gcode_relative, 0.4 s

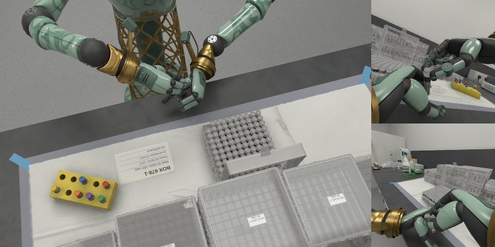R 494 11 94, -23 64 -73, 90 43 10, 3, tips 13 27 104, 14 48 105, 5 37 54. L 522 -26 44, 25 -92 -29, -95 -17 -26, 13, tips 7 -9 104, 17 -35 53, 4 -34 54. Camera 891 -72 705, -43 10 -90, 26 97 -2

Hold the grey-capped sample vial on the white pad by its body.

T1 G91 G1 X-1.3 Y-0.7 Z-1.0 A1.8 B0.1 C0.4 S0.0
T2 G91 G1 X0.0 Y0.0 Z0.0 A0.0 B0.0 C0.0 S13.2
T2 M100 (index) -0.2 0.0 1.0
